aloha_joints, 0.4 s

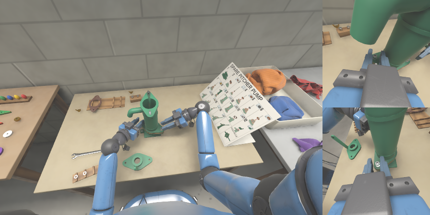R joints 6 12 100 67 -110 -75, 480 -67 93, -8 88 -47, 100 9 0, 23. L joints -7 -12 121 36 -48 -37, 525 65 91, 77 -53 -35, -57 -82 0, 23. Torso joints 515. Base. Camera 106 -9 716, 63 -7 -78, -11 -99 0
[-0.115, -0.204, 2.117, 0.631, -0.844, -0.638, 0.25, 0.113, 0.209, 1.751, 1.168, -1.918, -1.306, 0.25, 0.515, 0.000, 0.000, 0.000]

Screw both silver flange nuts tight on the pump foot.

[-0.128, -0.183, 2.064, 0.640, -0.810, -0.645, 0.20, 0.089, 0.202, 1.722, 1.153, -1.891, -1.333, 0.20, 0.515, 0.000, 0.000, 0.000]
